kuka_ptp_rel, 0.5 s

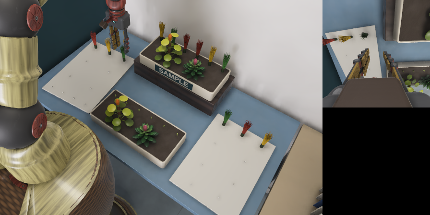R joints -22 32 39 68 0 40 22, 628 244 175, -1 -1 -100, 1 -100 1, 46. Torso joints 377. Base. Camera -54 -436 1053, 48 32 -82, 58 -81 3

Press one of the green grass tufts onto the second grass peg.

PTP_REL {A1 -1.44, A2 11.51, A3 -5.25, A4 -11.16, A5 0.03, A6 4.80, A7 1.41}
